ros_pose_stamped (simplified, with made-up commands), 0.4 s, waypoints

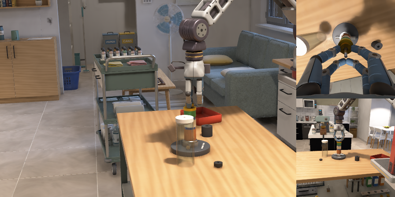R 775 315 176, 0 0 -100, -29 -96 0, 22, tips 18 -18 146, 18 20 146, -18 7 142, -18 -5 142. Camera 1114 1885 572, -11 -97 -23, -99 12 -3
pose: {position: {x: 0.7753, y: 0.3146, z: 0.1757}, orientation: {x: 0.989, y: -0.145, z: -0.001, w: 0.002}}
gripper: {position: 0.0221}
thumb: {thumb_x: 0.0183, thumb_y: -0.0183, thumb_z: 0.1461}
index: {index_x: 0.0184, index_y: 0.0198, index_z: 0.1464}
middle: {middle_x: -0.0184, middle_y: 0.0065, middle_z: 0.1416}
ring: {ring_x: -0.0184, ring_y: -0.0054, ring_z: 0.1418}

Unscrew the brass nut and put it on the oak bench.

pose: {position: {x: 0.7787, y: 0.2987, z: 0.1765}, orientation: {x: 0.952, y: 0.307, z: -0.001, w: 0.003}}
gripper: {position: 0.0071}
thumb: {thumb_x: 0.0183, thumb_y: -0.0023, thumb_z: 0.1401}
index: {index_x: 0.0184, index_y: -0.0062, index_z: 0.1364}
middle: {middle_x: -0.0184, middle_y: -0.0030, middle_z: 0.1375}
ring: {ring_x: -0.0184, ring_y: 0.0046, ring_z: 0.1378}
